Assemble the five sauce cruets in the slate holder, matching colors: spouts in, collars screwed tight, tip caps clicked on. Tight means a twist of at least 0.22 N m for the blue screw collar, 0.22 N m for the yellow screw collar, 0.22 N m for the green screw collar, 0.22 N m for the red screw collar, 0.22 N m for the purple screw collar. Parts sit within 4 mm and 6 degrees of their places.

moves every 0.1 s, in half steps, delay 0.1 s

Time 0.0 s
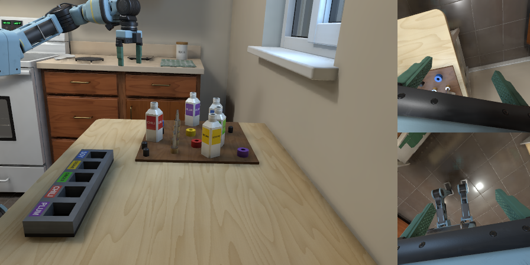C519 R332530411500600500460500408110e295496345 L433539570499600500541500591110e361497595

hold
B503501498
B512505493
B525510487
B537514481
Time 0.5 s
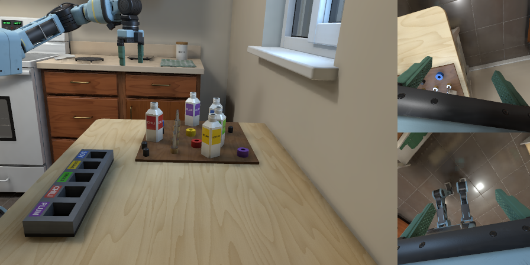C519 R334530410501600500459500409110e296496345 L436538568500600500542500591110e364497594

B546517475
B553519471
B558521469
B559521468
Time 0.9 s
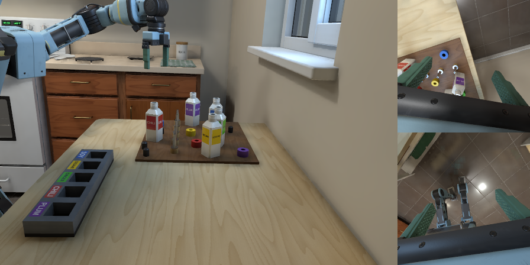C519 R348530405500600500453500412110e307496342 L461539556500600500548500588110e392498586

B558521468
B554520471
B548517474
B539514479
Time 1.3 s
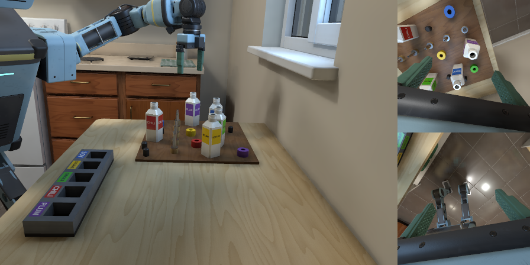C519 R368530396500600500445500417110e320496338 L495539535499600501556500583110e428497572

B528510485
B516506491
hold
hold
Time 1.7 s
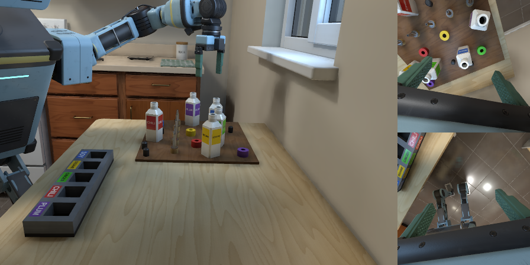C519 R378530390500600500441500420110e327496334 L512539523499600501560500580110e446497563

hold
hold
hold
hold
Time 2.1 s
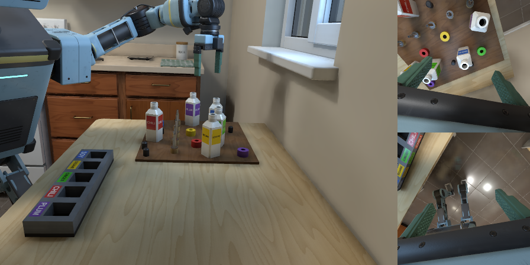C519 R377530390500600500441500420110e326496335 L510539523499600500560500580110e446497563

hold
hold
L496496493500504500500
L486486473499516498500e495482494
L466472446499532496500e483458488
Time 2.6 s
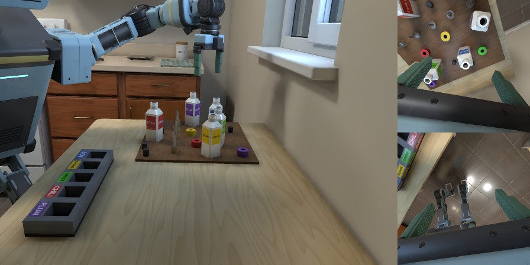C519 R377530390500600500441500420110e327496335 L510539522500600500562500578110e446497563

L445464424499546496500e473442483
L427466418500552497500e465434480
L419474427500550500500e459434479
L422484443500544503500e459442482
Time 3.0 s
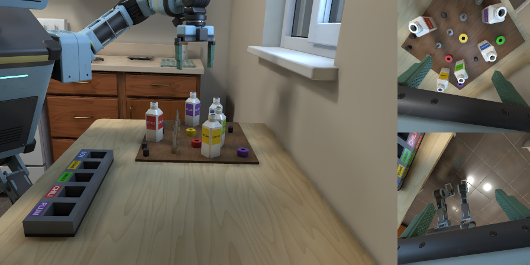C519 R377530390500600500441500420110e327496335 L497532506502600500585498553110e441486560

L438492463501532504500e467460485
L463498481500516503500e481478492
L486500493498506501500
L500500500
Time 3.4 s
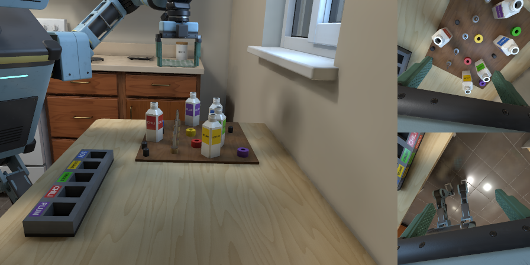C519 R377530390500600500441500420110e327496335 L486530499500600500594500535110e434477557

hold
hold
R494500484 L515510509500506500460
R488500466 L532522520500514500460
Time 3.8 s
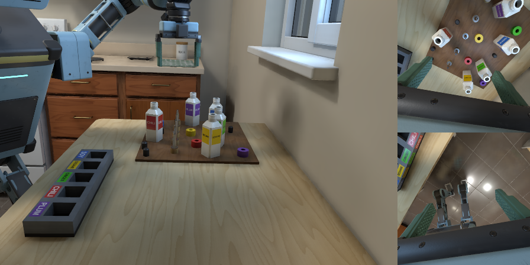C519 R377530390500600500441500420110e327496335 L486530500500600500594500535110e434477557

R480500441 L552540535501524502460
R474500421 L569552547501532502469
R470500413e428538484 L580558553501536502500
R471500418e431530492 L583560554502538499500
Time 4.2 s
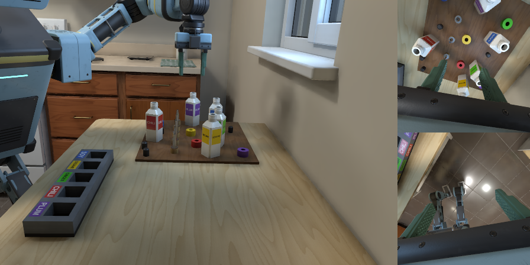C519 R372530376500600500441500420110e317503331 L499540508499600500599501515058e440484559

R477500434 L582560552502538499500
R484500456 L575558550502536499500
R494500477 L557548538502528499500
L537538524500518500500
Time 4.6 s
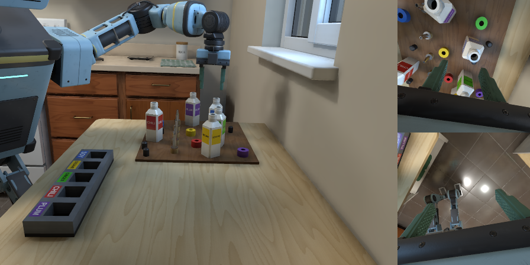C519 R368530363500600500440500420110e306508330 L515552519498600501599502488058e449494558

L518518509
L505506503
L500498500500500497500
hold
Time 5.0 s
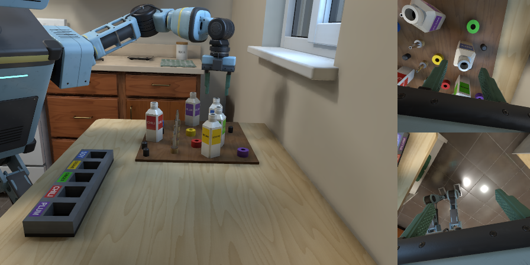C519 R368530363500600500440500420110e305509330 L519556521498600500598502482058e452496556

hold
L502512499
L502528496
L500550497e507512499
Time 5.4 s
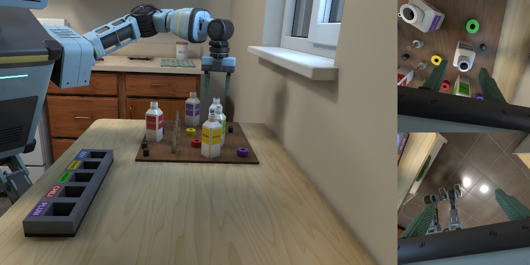C519 R368530363500600500440500420110e305508330 L519557520499600500598501482058e451497557

L500566500e508516501
L500564500500502500500
L500550500
L500528500
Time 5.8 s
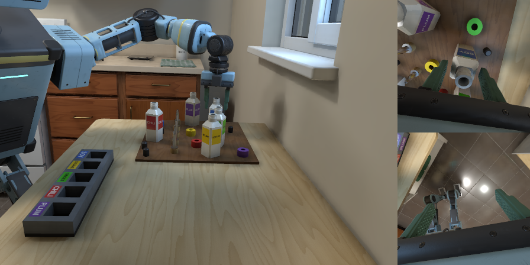C519 R368530363500600500440500420110e305508330 L519570520499600501598501482058e453500557

hold
hold
L500500500500500500472
L500500500
hold
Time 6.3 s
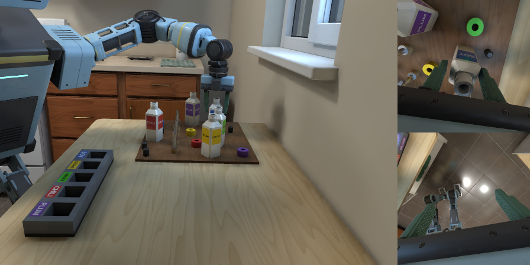C519 R368530363500600500440500420110e305508330 L519573520499600501598501482058e454502557

hold
hold
hold
L500476500500498500500
L499450498
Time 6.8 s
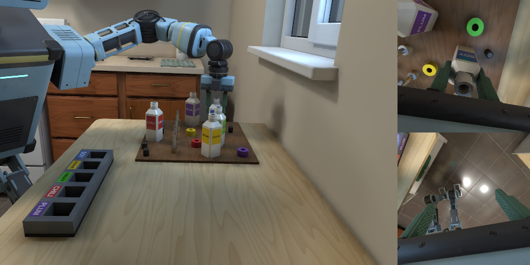C519 R368530363500600500440500420110e305508330 L519573520499600501598501482043e454502557

L495416494500496500500
L488392489500496500500
L471388474500494500500
L454402457500494500500e474450490
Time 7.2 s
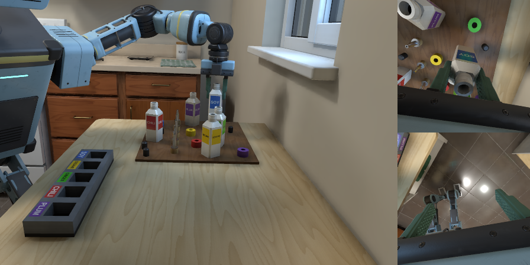C519 R368530363500600500440500420110e305508330 L518556519499600500599501484043e451496557

L432442437500494500500e472456494
L414480421501494502500e476468499
L407502416500494503500e482474497
L408504413498494501500e484470490
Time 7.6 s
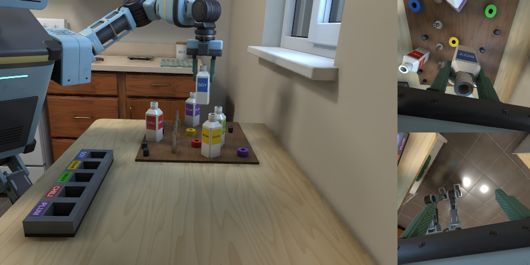C519 R368530363500600500440500420110e305509330 L504543506499600501599501489043e445487556

L408506413498494501500e486466480
L408504413498494501500e489462470
L408506413498494501500e489460462
L406506411498494501500e500470459
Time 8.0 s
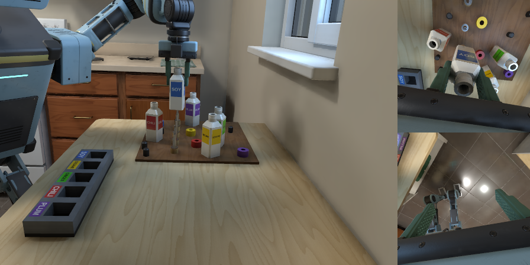C519 R368530363500600500440500420110e305508330 L486544490499600501600501493043e442479552

L405506413498494501500e519494461
L406506411498494501500e528500456
L406506411498494501500e535504445
L406506411498494501500e540508436
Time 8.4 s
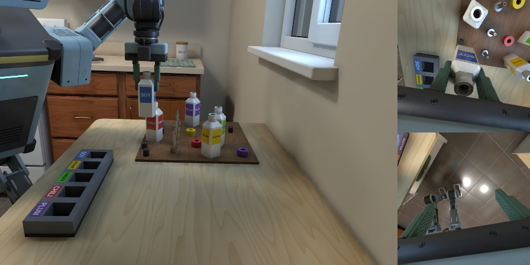C519 R368530363500600500440500420110e305508330 L463545470499600501600501498043e444475542

L408510413498494501500e543512426
L410520416497494503500e544518415
L428552432498496504500e554540417
L449580451500496503500e560560428
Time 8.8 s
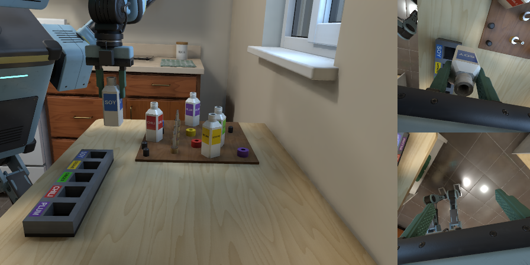C519 R368530363500600500440500420110e305508330 L445547454500600502600500502043e453477526

L473580473498496501500e552564452
L488560489497496503500e537556475
L497532497e521532493
L499510498e506510498
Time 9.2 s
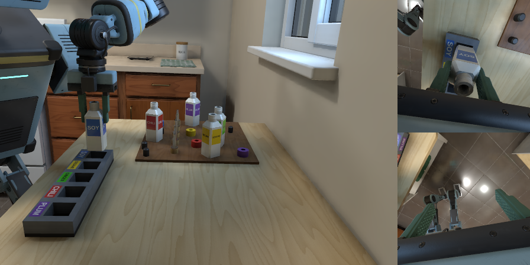C519 R368530363500600500440500420110e305508330 L436563445499600501600501506043e463489514

hold
hold
L498508501
L498520501
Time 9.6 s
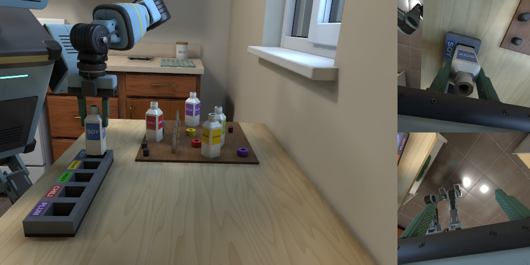C519 R368530363500600500440500420110e305509330 L436565445498600501600502506043e464490514

L498526501
L500528500
L500528500e509518492
L500526500e512524493
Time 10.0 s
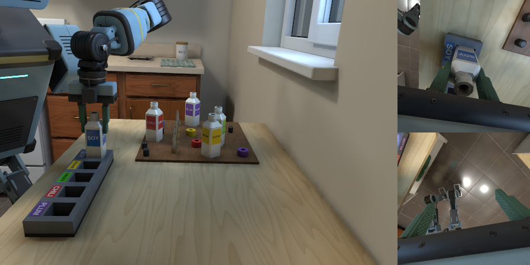C519 R368530363500600500440500420110e305508330 L435569445498600501600502506043e465492513

L498514501e507516496
hold
L500502500500500500500
hold
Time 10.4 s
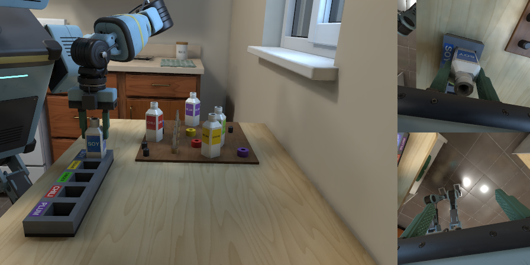C519 R368530363500600500440500420110e305509330 L435573445499600501600501506043e466495512

L500504500500500500510
hold
hold
L500500500
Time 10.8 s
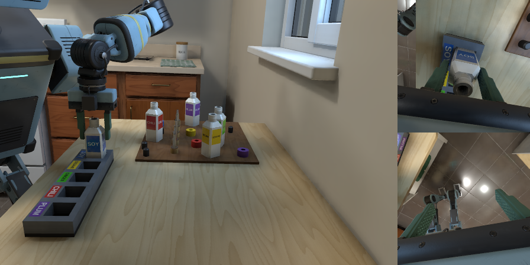C519 R368530363500600500440500420110e305509330 L435573445499600501600501506053e466495511

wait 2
L500480500
L503456500
L511430504500496500500
L528416508497492500500e485480541
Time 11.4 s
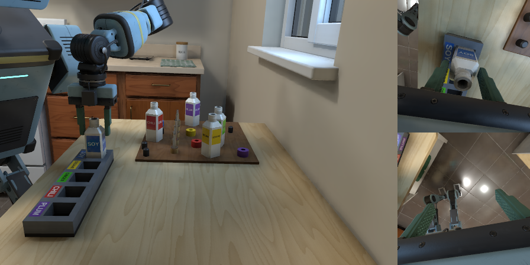C519 R368530363500600500440500420110e305508330 L435571445499600501600501506053e465493513

L561432517497486500500e494500559
L593460525497480500500e501518564
L609480529494476499500e501526561
L614490531496476498505e502528556
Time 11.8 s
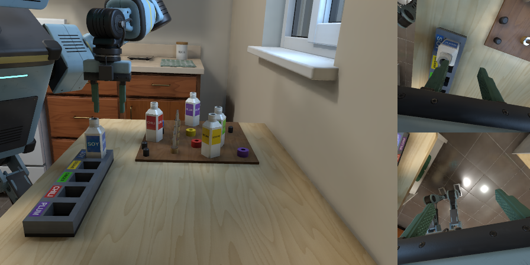C519 R367530363500600500440500420110e305509330 L445556447499600499599501514053e464492524

L613492534496478498500
L613494534495478497500
L615494532496476495500
L615494532496476495500
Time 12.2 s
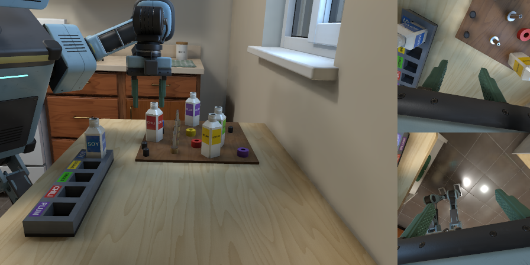C519 R368530363500600500440500420110e305508330 L469553454500600494595502531058e464498535

L614494531496476495500
L614494531496476495500e506514501
L611498531496478495500e507516496
L602506530496480495500
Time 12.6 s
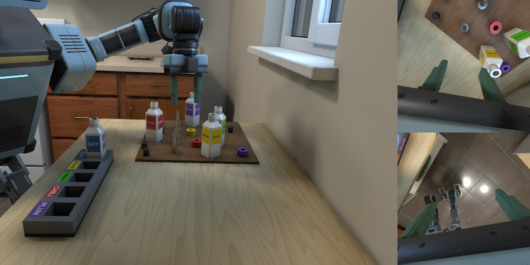C519 R368530363500600500440500420110e305509330 L497551461504600491587501549058e464501537

L573518520497484497500
L542526510499490498500
L518518503500494497500
L506508501
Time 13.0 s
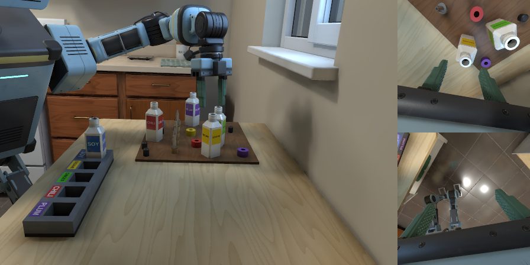C519 R368530363500600500440500420110e305508330 L513554466506599489581502559058e466504535

hold
hold
L499512498
L497528497
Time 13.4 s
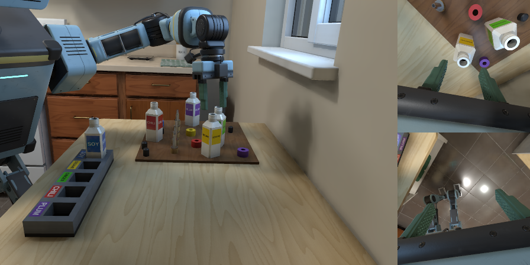C519 R368530363500600500440500420110e305508330 L514555466507599489580501560058e466504535

L499550498
L499566498
L500568500
L500554500
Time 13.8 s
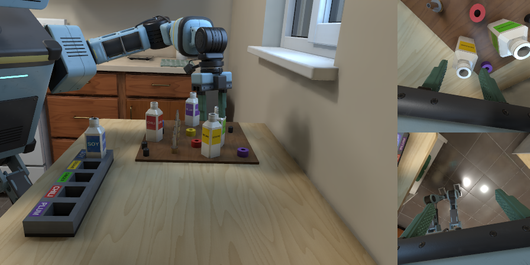C519 R368530363500600500440500420110e305509330 L514565466507599490580501560058e467507536

L498530501
hold
hold
L500498500500502500471
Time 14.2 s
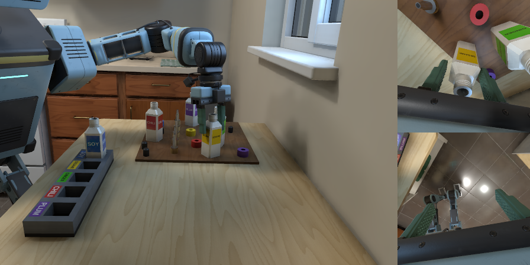C519 R368530363500600500440500420110e305508330 L513573466507599489580501560058e468509536

hold
hold
hold
hold
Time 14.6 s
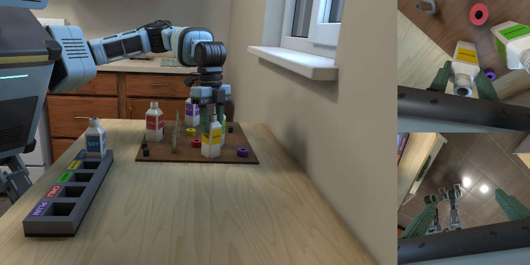C519 R368530363500600500440500420110e305509330 L513572466507599489580501559043e468509536

hold
L497478497500502500500
L491456489500506500500
L462448464500512500500
L434456438500518500500e501482479
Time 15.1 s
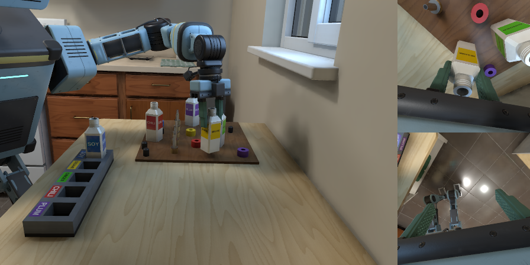C519 R368530363500600500440500420110e305509330 L512567464506599489582501557043e467508536

L412472422500522500500e503484472
L403490420498524501500e504480463
L396500425498524501500e502480462
L390500430498524501500
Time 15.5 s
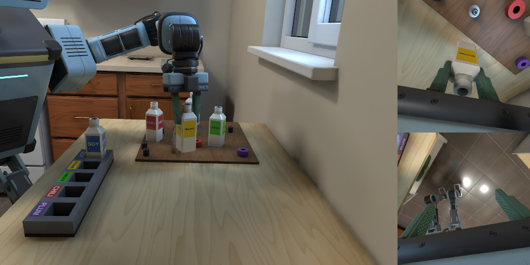C519 R368530363500600500440500420110e305508330 L495562450505599488590501544043e468503530

L385500439500524500500
L383498449500524500500
L379498457498524501500
L377498464500524503500e496480457
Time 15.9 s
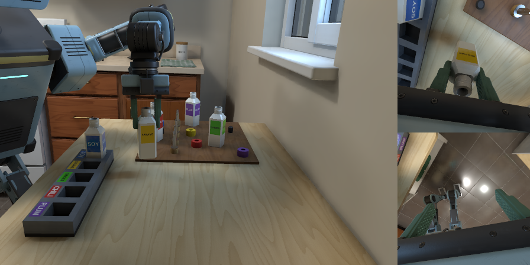C519 R368530363500600500440500420110e305509330 L467562436503599487597500525043e467498520

L377500470500522503500e495482453
L383504472498522501500e491480448
L411508480500516500500e493486454
L442510486500510500500e498498466
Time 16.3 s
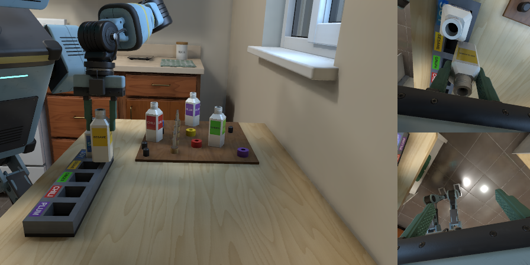C519 R368530363500600500440500420110e305509330 L444562430500599487599501511043e466493510

L472508492498506501500
hold
L500498500
hold
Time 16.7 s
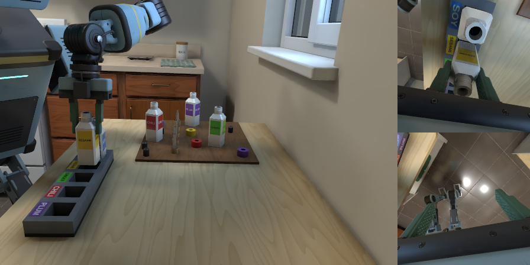C519 R368530363500600500440500420110e305509330 L436564428499599487600501505043e465493505

L500502500
L500510500
L500518500501500502500e508516494
L500524500e509520492
L502528499e509522492
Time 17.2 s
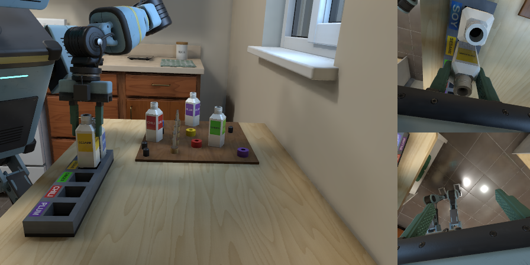C519 R368530363500600500440500420110e305508330 L436566428499599487600501506043e466495505

L500530500500500500500e509522492
L498526501e508520494
L498514501
L500504500
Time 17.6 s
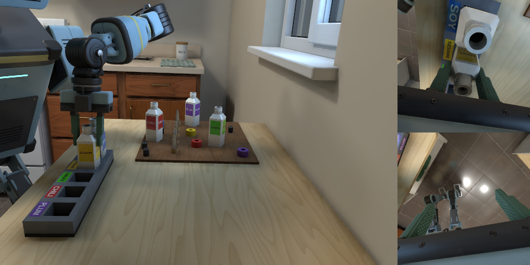C519 R368530363500600500440500420110e305508330 L436572428499599487600502506043e468499503

hold
hold
L500500500500500500510
hold
hold
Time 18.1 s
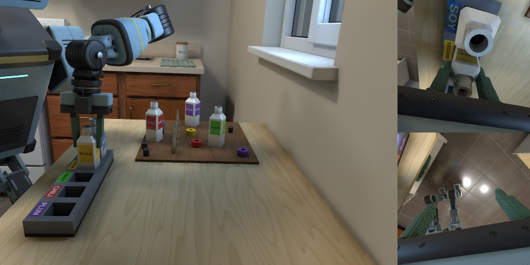C519 R368530363500600500440500420110e305508330 L436573428499599487600502506046e468499503

hold
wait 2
L500478500
L501452502
L508420506499502498500
